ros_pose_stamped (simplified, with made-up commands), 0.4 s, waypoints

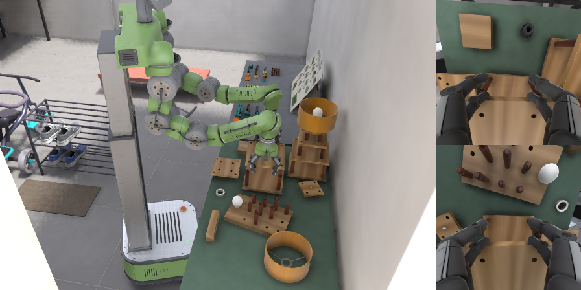R 485 -303 159, 0 0 -100, -95 31 0, 70, tips 18 -43 147, 18 43 146, -18 44 147, -18 -43 147. L 557 -89 160, -1 1 -100, 95 -31 -1, 69, tips 18 43 147, 18 -43 147, -18 -43 146, -18 43 147. Base. Camera 48 -1525 1228, 15 79 -59, 98 -18 1
right_pose: {position: {x: 0.4851, y: -0.3026, z: 0.1594}, orientation: {x: -0.585, y: 0.811, z: -0.001, w: 0.001}}
right_gripper: {position: 0.0696}
right_thumb: {thumb_x: 0.0184, thumb_y: -0.0430, thumb_z: 0.1468}
right_index: {index_x: 0.0184, index_y: 0.0427, index_z: 0.1463}
right_middle: {middle_x: -0.0184, middle_y: 0.0437, middle_z: 0.1467}
right_ring: {ring_x: -0.0184, ring_y: -0.0431, ring_z: 0.1467}
left_pose: {position: {x: 0.5569, y: -0.0889, z: 0.1599}, orientation: {x: -0.811, y: -0.586, z: 0.000, w: 0.006}}
left_gripper: {position: 0.0692}
left_thumb: {thumb_x: 0.0184, thumb_y: 0.0425, thumb_z: 0.1466}
left_index: {index_x: 0.0184, index_y: -0.0426, index_z: 0.1466}
left_middle: {middle_x: -0.0184, middle_y: -0.0429, middle_z: 0.1459}
left_ring: {ring_x: -0.0184, ring_y: 0.0435, ring_z: 0.1466}
base: {forward: 0.0000, left: 0.0000, turn_left: 0.000}

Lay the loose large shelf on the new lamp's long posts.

right_pose: {position: {x: 0.4809, y: -0.3082, z: 0.1390}, orientation: {x: -0.564, y: 0.826, z: 0.000, w: 0.001}}
right_gripper: {position: 0.0699}
right_thumb: {thumb_x: 0.0184, thumb_y: -0.0436, thumb_z: 0.1460}
right_index: {index_x: 0.0184, index_y: 0.0429, index_z: 0.1463}
right_middle: {middle_x: -0.0184, middle_y: 0.0437, middle_z: 0.1457}
right_ring: {ring_x: -0.0184, ring_y: -0.0447, ring_z: 0.1466}
left_pose: {position: {x: 0.5615, y: -0.1031, z: 0.1397}, orientation: {x: -0.826, y: -0.564, z: 0.001, w: 0.000}}
left_gripper: {position: 0.0698}
left_index: {index_x: 0.0184, index_y: -0.0430, index_z: 0.1459}
left_middle: {middle_x: -0.0184, middle_y: -0.0450, middle_z: 0.1469}
left_ring: {ring_x: -0.0184, ring_y: 0.0431, ring_z: 0.1459}
